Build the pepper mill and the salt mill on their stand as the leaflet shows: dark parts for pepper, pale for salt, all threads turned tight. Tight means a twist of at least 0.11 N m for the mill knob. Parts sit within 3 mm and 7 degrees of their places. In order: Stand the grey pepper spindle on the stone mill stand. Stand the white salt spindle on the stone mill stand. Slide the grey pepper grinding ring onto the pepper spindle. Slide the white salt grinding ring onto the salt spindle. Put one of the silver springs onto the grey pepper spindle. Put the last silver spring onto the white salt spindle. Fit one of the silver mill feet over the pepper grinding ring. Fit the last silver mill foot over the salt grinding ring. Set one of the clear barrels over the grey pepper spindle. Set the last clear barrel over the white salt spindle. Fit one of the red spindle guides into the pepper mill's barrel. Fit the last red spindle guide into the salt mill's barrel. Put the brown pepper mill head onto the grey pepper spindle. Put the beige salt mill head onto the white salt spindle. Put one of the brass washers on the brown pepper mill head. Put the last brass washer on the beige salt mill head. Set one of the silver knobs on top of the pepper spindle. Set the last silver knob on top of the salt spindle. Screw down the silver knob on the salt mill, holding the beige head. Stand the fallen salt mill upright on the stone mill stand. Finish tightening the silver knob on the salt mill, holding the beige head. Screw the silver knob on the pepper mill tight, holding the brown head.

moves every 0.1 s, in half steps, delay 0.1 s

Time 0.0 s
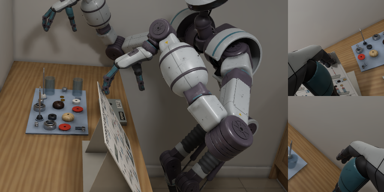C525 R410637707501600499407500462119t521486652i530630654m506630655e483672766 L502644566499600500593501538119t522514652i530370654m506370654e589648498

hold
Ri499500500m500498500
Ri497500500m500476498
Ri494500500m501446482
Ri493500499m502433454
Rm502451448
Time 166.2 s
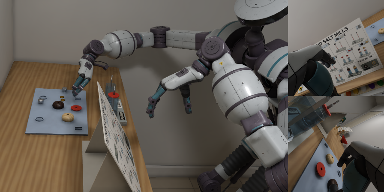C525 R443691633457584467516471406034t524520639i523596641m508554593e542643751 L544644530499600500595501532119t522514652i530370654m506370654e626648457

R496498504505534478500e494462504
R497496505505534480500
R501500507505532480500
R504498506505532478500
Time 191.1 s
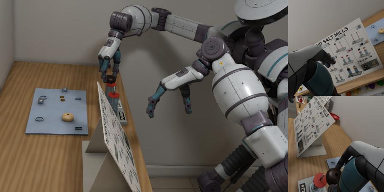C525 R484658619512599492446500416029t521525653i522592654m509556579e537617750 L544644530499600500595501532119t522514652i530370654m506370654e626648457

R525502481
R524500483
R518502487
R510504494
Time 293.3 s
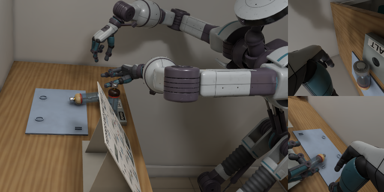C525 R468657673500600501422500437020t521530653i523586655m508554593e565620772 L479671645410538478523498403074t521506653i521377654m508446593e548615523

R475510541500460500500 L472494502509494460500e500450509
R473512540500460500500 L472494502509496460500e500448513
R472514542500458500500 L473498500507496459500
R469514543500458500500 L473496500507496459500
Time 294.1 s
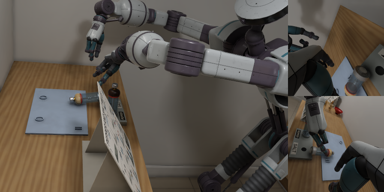C525 R456662691499600500469500405020t521530653i523586655m508554593e559622768 L469671646445581479527494404076t521507653i521377654m508446593e547595530

R473524527502476501500 L471506499507496459500
R484512514502486501500 L471502499509496460500
L474508498509494460500
L474512498509494460500
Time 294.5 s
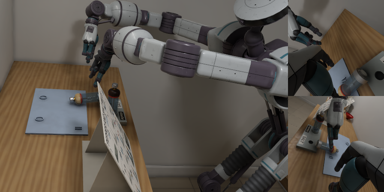C525 R451668696500600500486500401020t521530653i523586655m508554593e553624764 L465673646471594482528491405076t521507653i521377654m508446593e545601535

L471514499506496461500
L468516497506496461500e485572557
L470518498507496463500
L475520496506496470500
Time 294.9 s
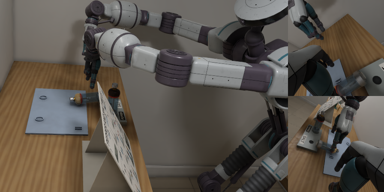C525 R451668696500600500487500401020t521530653i523586655m508554593e553624764 L460675645499599487528488405076t521507653i521377654m508446593e541613544

L481514497502496479500
L491506500501498489500
hold
hold
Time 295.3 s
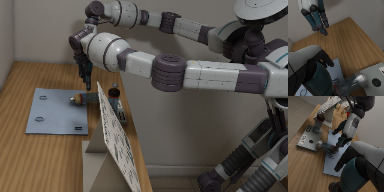C525 R451668696500600500487500401020t521530653i523586655m508554593e553624764 L457678645516598491528486405076t521507653i521377654m508446593e540620554

hold
hold
Li501500500
Lt500501500i502498500m500499509
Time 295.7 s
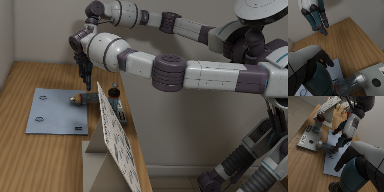C525 R451668696500600500487500401020t521530653i523586655m508554593e553624764 L457678645516598491528486405076t521507653i521377654m508446593e540620554

Lt500503500i505496500m499492532
Lt500505499i507495499m498461554
Lt501505499i507496499m498436549
Li504496499m499441527
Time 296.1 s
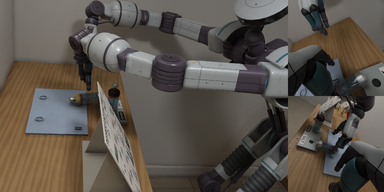C525 R451668696500600500486500401020t521530653i523586655m508554593e553624764 L457678645516598490528486405085t521511653i526374655m507437627e540620554

hold
Lm500481500
Lm500489500
hold
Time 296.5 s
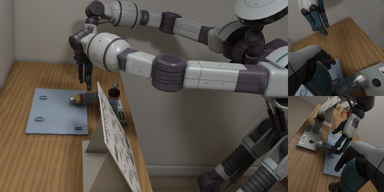C525 R451668696500600500486500401020t521530653i523586655m508554593e553624764 L457678645516598490528486405119t522514652i530372654m506377655e540620554

hold
hold
hold
hold
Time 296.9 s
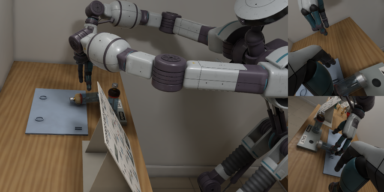C525 R451668696500600500486500401020t521530653i523586655m508554593e553624764 L457678645516598490528486405119t522514652i530372654m506370655e540620554

hold
hold
hold
hold
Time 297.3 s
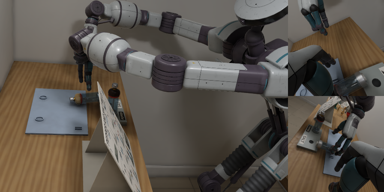C525 R451668696500600500486500401020t521530653i523586655m508554593e553624764 L457678645516598490528486405119t522514652i530372654m506370655e540620554

hold
hold
hold
hold
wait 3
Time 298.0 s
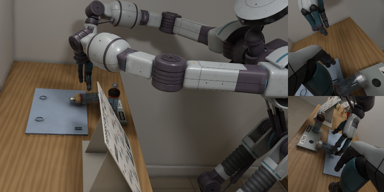C525 R451668696500600500486500401020t521530653i523586655m508554593e553624764 L457678645516598490528486405119t522514652i530372654m506370655e540620554

hold
hold
hold
hold
hold
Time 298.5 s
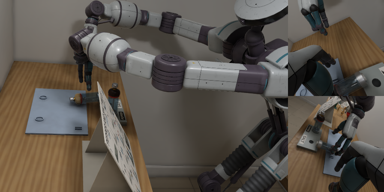C525 R451668696500600500486500401020t521530653i523586655m508554593e553624764 L457678645516598490528486405119t522514652i530372654m506370655e540620554

hold
hold
hold
hold
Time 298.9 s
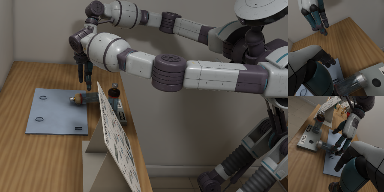C525 R451668696500600500486500401020t521530653i523586655m508554593e553624764 L457678645516598490528486405119t522514652i530372654m506370655e540620554

hold
hold
hold
hold
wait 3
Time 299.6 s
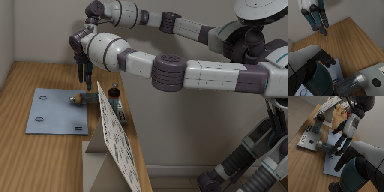C525 R451668696500600500486500401020t521530653i523586655m508554593e553624764 L457678645516598490528486405119t522514652i530372654m506370655e540620554

hold
hold
hold
hold
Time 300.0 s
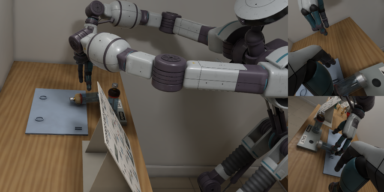C525 R451668696500600500486500401020t521530653i523586655m508554593e553624764 L457678645516598490528486405119t522514652i530372654m506370655e540620554

hold
hold
hold
hold
hold
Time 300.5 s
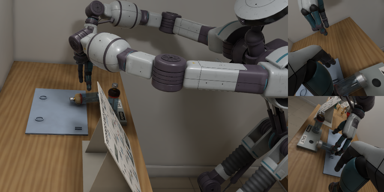C525 R451668696500600500486500401020t521530653i523586655m508554593e553624764 L457678645516598490528486405119t522514652i530372654m506370655e540620554

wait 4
L503516499t500493502i500503501m500503500
L507530499t500489502i500506501m500506500
L512542499t500487501i500509500m500509500
L512540499t499489500i500510500m500510500
L510540498t499491499i500509499m500511500
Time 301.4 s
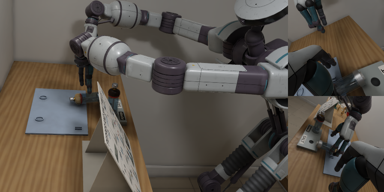C525 R451668696500600500486500401020t521530653i523586655m508554593e553624764 L458683645516598490528486405105t522503654i530379655m506376655e540623553

L510540498t499491500i500509500m500511500e502516492
L509538496t500490500i500510500m500511500
L504532496t500489500i500510500m500511500
L504528496i500510500m500511500
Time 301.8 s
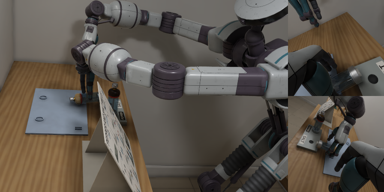C525 R451668696500600500486500401020t521530653i523586655m508554593e553624764 L460691645516598490528486405081t521492653i530391655m506389655e540627551

L504522497t500495500i500503500m500502500
L503514499t500502500m500501500
Lt500499500i500502500m500502500
Lt501493499i500507499m500504499
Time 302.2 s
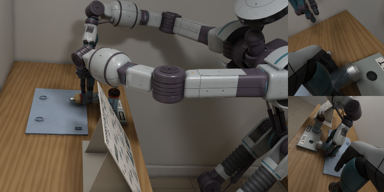C525 R451668696500600500486500401020t521530653i523586655m508554593e553624764 L461696644516598491528486405066t521484653i530398655m506397655e541630550

Lt501479497i500515498m500508498
Lt500499500i500501500m500501500
Lt500504501i500499501m500501501
Li500499501m500503501
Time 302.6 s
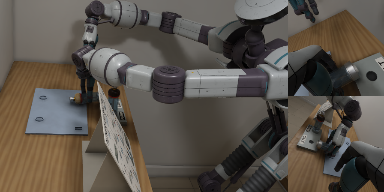C525 R451668696500600500486500401020t521530653i523586655m508554593e553624764 L461696644516598490528486405049t522474652i530407654m506403653e541630550

Li501500500m500508500
Lt500501500m500511500
Li500499500m500511500
Lt500499500i499500500m500503500
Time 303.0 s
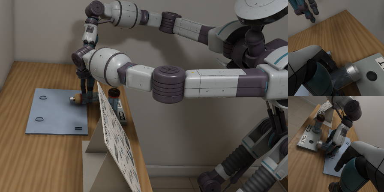C525 R451668696500600500486500401020t521530653i523586655m508554593e553624764 L461696644516598490528486405053t522481653i530405655m506409654e541630550

Lt500489499i499506499m500499499
Lt501480497i500512498m500500498
Lt501475495i500515497m500505498
Lt501480496m500509498
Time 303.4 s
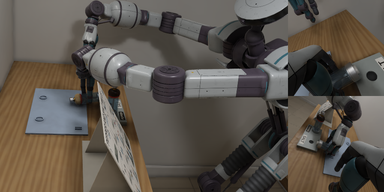C525 R451668696500600500487500401020t521530653i523586655m508554593e553624764 L461696644516598490528486405046t522476653i529410654m506410654e541630550

Lt501479496i500514498m500512497
hold
hold
hold
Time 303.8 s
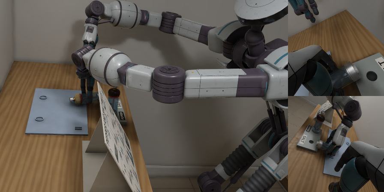C525 R451668696500600500486500401020t521530653i523586655m508554593e553624764 L461696644516598490528486405044t522475653i530411654m505411654e541630550

L500486500
L503468499
L511444501498502504500e500462482
L520432501497502510500e501448467
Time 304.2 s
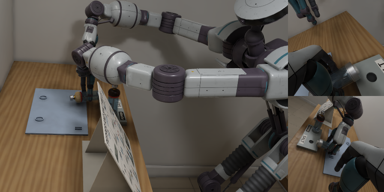C525 R451668696500600500486500401020t521530653i523586655m508554593e553624764 L461692644515598490528486405044t522475653i530411654m505411654e541628550

L526440502495502522500
L527460500495504533500
L529476501495506538500
L527482500494506539500
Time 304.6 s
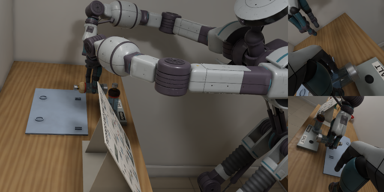C525 R451668696500600500486500401020t521530653i523586655m508554593e553624764 L465682644498599487528488405044t522475653i530411654m505411654e542618541

L526486502494504539500e515446456
L526488502494506539500
R502500501 L526488502494506539500
L527494500492506538500
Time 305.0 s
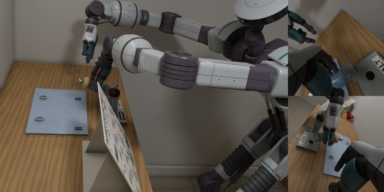C525 R451668696500600500486500401020t521530653i523586655m508554593e553624764 L469679644470594482528491404044t522475653i530411654m505411654e545608531

L526494502492506538500
L524494501492506538500
L526498502492506538500
L524498501494504539500e504524484
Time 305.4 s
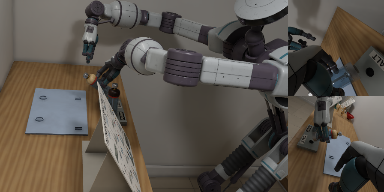C525 R451668696500600500486500401020t521530653i523586655m508554593e553624764 L473678644445581479526493404044t522475653i530411654m505411654e547604527

L524500501493504541500e503532486
L524500501493506541500e503538486
L526504502491506540500e502546487
L526506502491506540500e501552494
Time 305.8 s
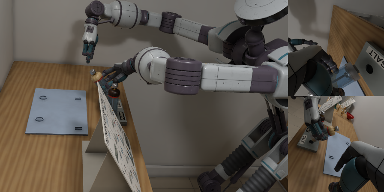C525 R451668696500600500486500401020t521530653i523586655m508554593e553624764 L477677644424562478525496403044t522475653i530411654m505411654e548610523

L524506501491504540500e501554498
L524508501493504541500e502552496
L524514501493506541500e502554501
L524516501491506540500e502554505
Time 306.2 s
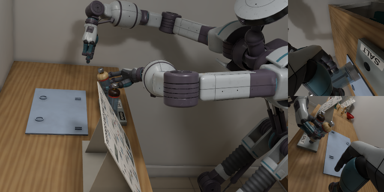C525 R451668696500600500486500401020t521530653i523586655m508554593e553624764 L481678645410537478523498403044t522476653i530411654m505411654e548620522

L524516501491506540500e503554508
L524518501492504538500e503552508
L521518502495504533500e503544508
L517512502496504525500
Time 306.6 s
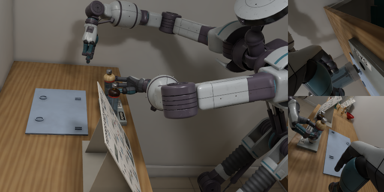C525 R451668696500600500486500401020t521530653i523586655m508554593e553624764 L485680645403511480520499402044t523476653i530411654m505411654e549631522

L511506501497502514500t499478495m501509498
hold
hold
hold
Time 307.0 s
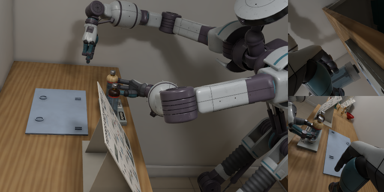C525 R451668696500600500486500401020t521530653i523586655m508554593e553624764 L487681645402502481519499402044t522475653i530411654m506411654e549636523

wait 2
L498500499
L496502498502500501500
L496504498
L496506498502500501500
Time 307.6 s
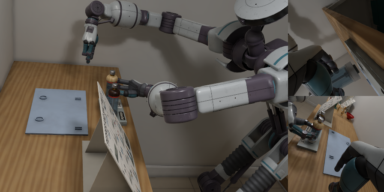C525 R451668696500600500486500401020t521530653i523586655m508554593e553624764 L487681645402502481519499402044t522475653i530411654m506411655e549636523

L498506499
L500508500
L500506500
L500506500
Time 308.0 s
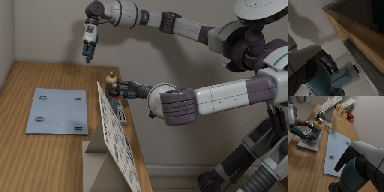C525 R451668696500600500486500401020t521530653i523586655m508554593e553624764 L486682645402502481519500402044t522475653i530411654m506411655e549638523

L500506500
L502508501
L502506501
L500506500
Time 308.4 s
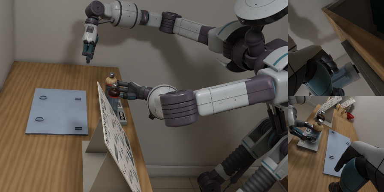C525 R451668696500600500486500401020t521530653i523586655m508554593e553624764 L486684645402502481519500402044t522475653i530411654m506411655e550639523

L500506500e498498504
L501506498
hold
hold
